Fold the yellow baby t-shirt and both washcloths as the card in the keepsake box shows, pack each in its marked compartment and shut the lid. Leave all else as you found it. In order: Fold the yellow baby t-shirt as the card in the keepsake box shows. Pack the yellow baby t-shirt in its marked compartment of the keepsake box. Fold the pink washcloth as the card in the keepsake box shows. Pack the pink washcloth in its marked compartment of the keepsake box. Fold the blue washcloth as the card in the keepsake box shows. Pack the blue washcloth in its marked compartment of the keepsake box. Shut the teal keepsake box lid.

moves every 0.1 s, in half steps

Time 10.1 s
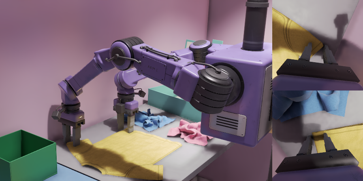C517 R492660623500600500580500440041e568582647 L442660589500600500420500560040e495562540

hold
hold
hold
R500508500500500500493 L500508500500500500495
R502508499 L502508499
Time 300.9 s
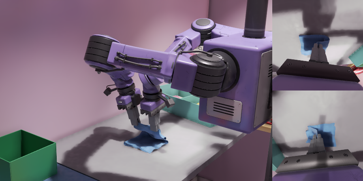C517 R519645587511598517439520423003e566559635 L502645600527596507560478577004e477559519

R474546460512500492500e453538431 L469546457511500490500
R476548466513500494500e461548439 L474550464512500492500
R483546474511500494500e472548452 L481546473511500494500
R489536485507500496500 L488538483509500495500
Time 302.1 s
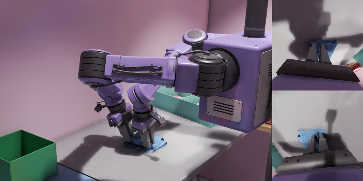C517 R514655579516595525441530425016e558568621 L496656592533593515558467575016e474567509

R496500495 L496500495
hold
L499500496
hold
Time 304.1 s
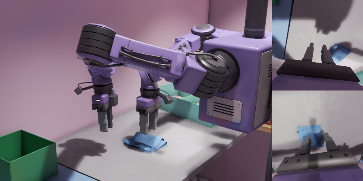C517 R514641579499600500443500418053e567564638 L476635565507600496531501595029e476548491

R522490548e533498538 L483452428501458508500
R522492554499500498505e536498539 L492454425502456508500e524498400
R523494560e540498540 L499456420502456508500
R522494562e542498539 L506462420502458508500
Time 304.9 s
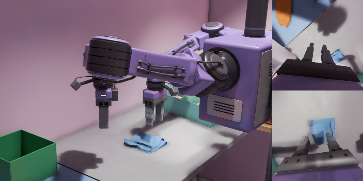C517 R519640595500600500443500418058e579563650 L476623544500600501491499600029e485550462

L501498496498498501500
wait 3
L500500500
hold
hold
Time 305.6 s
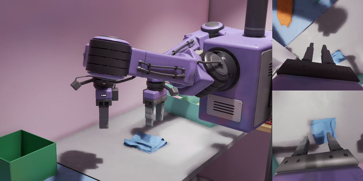C517 R519640595500600501443500418061e579563650 L476623543500600500491500600029e485550462

R496508508498500501500
R494518514498498501497
R488532523497496503500
R487542525495496504500e509536510
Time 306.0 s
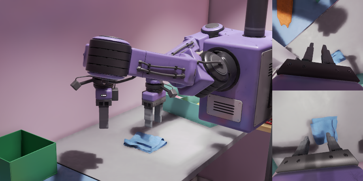C517 R518643597499600499445499417058e580564650 L476623543500600500491500600029e485550462

R488550523495496504500e511540509
R490554516e508540506
R494556508e499538498
R495554504499498503500e496536495
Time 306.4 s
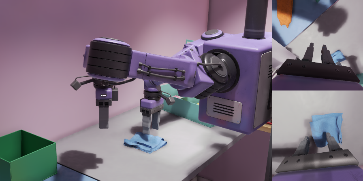C517 R516651600498600497446497416058e581571651 L476623543500600500491500600029e486551462

R498548501e499530496
R498536501e499526496
R500522500500500500500e499514498
hold
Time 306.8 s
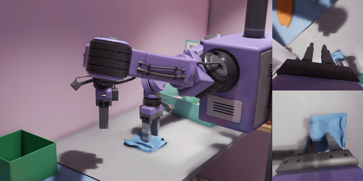C517 R516658600498600497446496416058e580576650 L476623543500600500491500600029e485550462

hold
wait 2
R501502502
R500508500
R500514500
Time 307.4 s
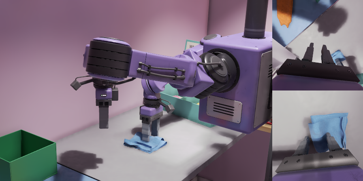C517 R516659600498600497446496416058e580576650 L476623543500600500491500600029e485551462

R500516500
R500514500
R500510500
R500508500
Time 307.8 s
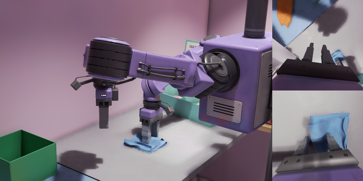C517 R516660600498600497446496416058e580577650 L476623543500600500491500600029e485551462

hold
hold
R500506500
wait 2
R499504498500500500492
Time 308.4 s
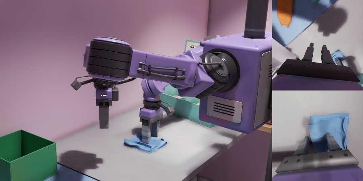C517 R516660600498600496446496416058e580577650 L476623543500600500491500600029e485551462

R499504496
R497504497500500500493
R496504495
R496506495498500501493
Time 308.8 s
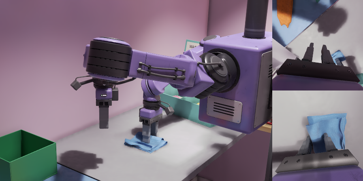C517 R515660599497600496446495416036e580577650 L476623543500600500491500600029e485551462

R496506493
R496506493496500501494
R496504493
R496504493497500503494
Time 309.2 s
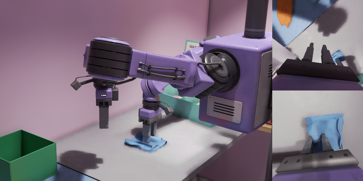C517 R515660598496600494446493416029e580577650 L476623543500600500491500600029e485551462

R496506493497500503500
R496506493497500503493
R496506493497500503500
R498506494496500501493
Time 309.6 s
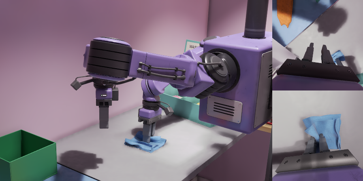C517 R514660597494600492446490416011e580578650 L476623543500600500491500600029e485551462

R496504493494500502500
R496506493494500502494
R496506493496500501494
R496506493
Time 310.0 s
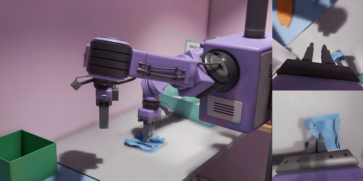C517 R513660596493599490446488416008e580578650 L476623543500600500491500600029e485551462

hold
R499504496500500500500
hold
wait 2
R499496498
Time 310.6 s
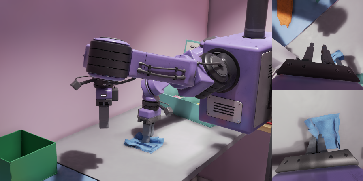C517 R513660596493599490447487416008e580578650 L476623543500600500491500600029e485551462

R499492498501500497500
R499482496505500496500
R496474495507500496500
R496468493507500496500
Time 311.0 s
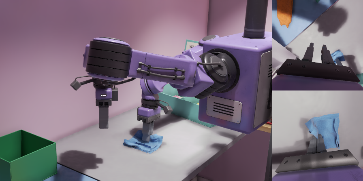C517 R513658595494600492446490416006e578576649 L476623543500600500491500600029e485551462

R495466491505500496500
R493466490505500496490e484478488
R492468488505500496500e483482487
R492472488505500496500e480486483
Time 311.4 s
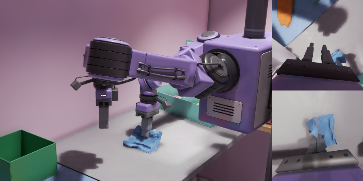C517 R512652594497600495446494416005e576572647 L476623543500600500491500600029e485551462

R493478492505500496500
R496488495
hold
hold
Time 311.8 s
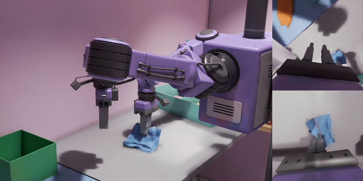C517 R511650592498600497446497416005e574570645 L476623543500600500491500600029e485551462

hold
R499492496
R496482495
R493468492501500497500
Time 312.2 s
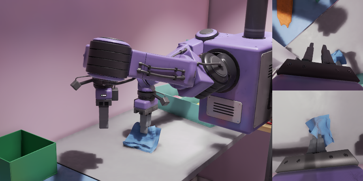C517 R510648592498600497446497416005e574570645 L476623543500600500491500600029e485551462

R493460490503500497500
R493454492505500496500e487474487
R496454495e493472492
R497452499504502499500e499472496
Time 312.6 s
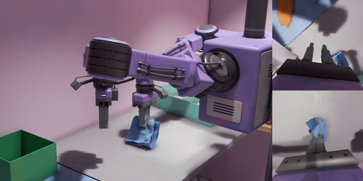C517 R509641591500600499446499416005e572565643 L476623543500600500491500600029e485550462

R500452500502504499500e502474499
R501450504500504500500
R502452508499504498500
R501460510499504498500
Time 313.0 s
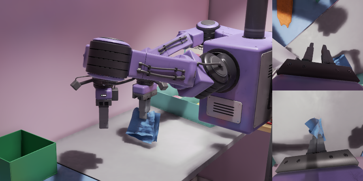C517 R510633591500600500444500417005e573561644 L476623543500600500491500600029e485551462

R501470508500504500500
R499482504
R501492502
hold
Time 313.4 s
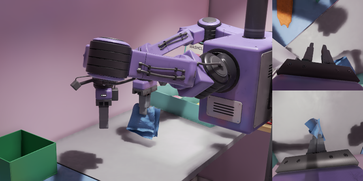C517 R510630592500600500443500418005e574558644 L476623543500600500491500600029e485551462

hold
hold
hold
hold
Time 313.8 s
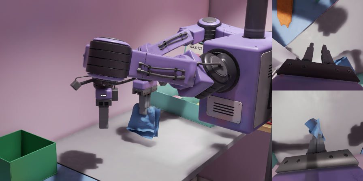C517 R510630592500600500443500418005e574558644 L476623543500600500491500600029e485551462

hold
hold
hold
hold
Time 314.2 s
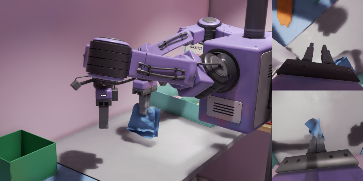C517 R510630592500600500443500418005e574558644 L476623543500600500491500600029e485551462

hold
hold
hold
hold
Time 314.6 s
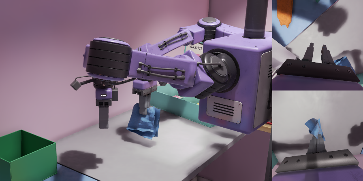C517 R510630592500600500443500418005e574558644 L476623543500600500491500600029e485551462

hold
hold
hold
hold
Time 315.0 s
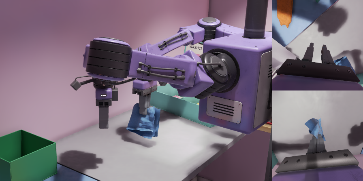C517 R510630592500600500443500418005e574558644 L476623543500600500491500600029e485551462

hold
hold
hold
Re496462487
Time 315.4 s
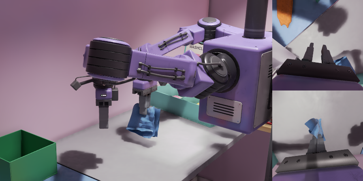C517 R510630592500600500443500418005e574558644 L476623543500600500491500600029e485551462

Re495422470
R500498500e493392452
Re493388439
Re494394428
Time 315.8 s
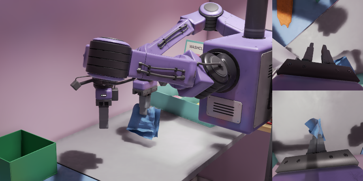C517 R510630592500600500443500418005e573544638 L476623543500600500491500600029e485551462

Re495402420
Re495414411
Re495424407
Re496436403
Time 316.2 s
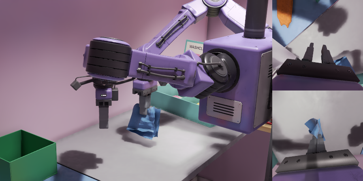C517 R510630592500600500443500418005e572528624 L476623543500600500491500600029e485551462

Re496450411
hold
hold
hold
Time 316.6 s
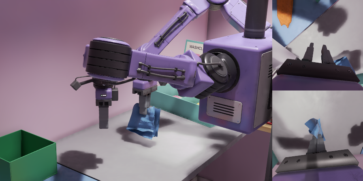C517 R510630592500600500443500418005e572522613 L476623543500600500491500600029e485551462

R501500502
hold
hold
hold
R507492517
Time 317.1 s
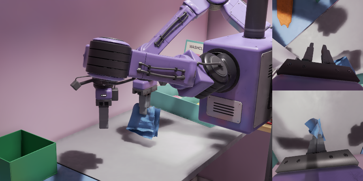C517 R510630592500600500443500418005e572522613 L476623543500600500491500600029e485551462

R515482535500502500500
R525470559500504500500
R533462576499506498500
R534460586499508498500
